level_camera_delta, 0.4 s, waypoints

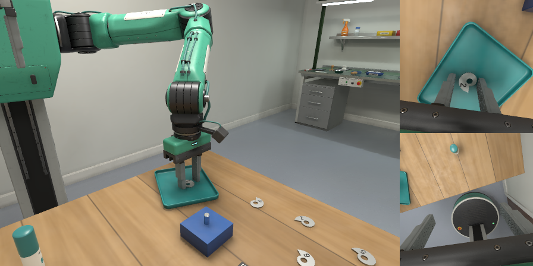R -334 30 366, 0 100 0, -84 0 -55, 110. L -28 330 529, 1 100 0, -73 1 -68, 37. Camera 346, 0 36 93, 100 0 0

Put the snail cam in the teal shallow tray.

R500500500500500500500 L500497500499500500503
